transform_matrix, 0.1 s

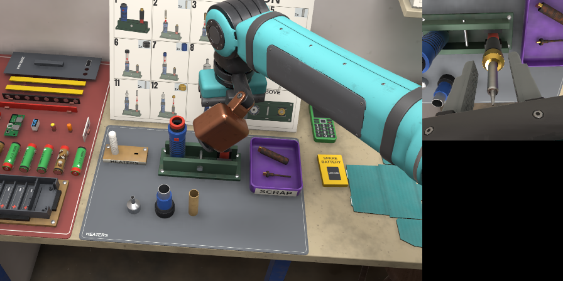R 732 -43 140, 0 0 -100, -47 -88 0, 37. Camera 291 373 814, 49 -42 -77, -60 -80 5
matrix: 0.882 -0.470 -0.001 0.732 -0.470 -0.882 0.002 -0.043 -0.002 -0.001 -1.000 0.140; gripper: 0.037

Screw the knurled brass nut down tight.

matrix: 0.934 -0.356 -0.002 0.732 -0.356 -0.934 0.002 -0.043 -0.003 -0.001 -1.000 0.126
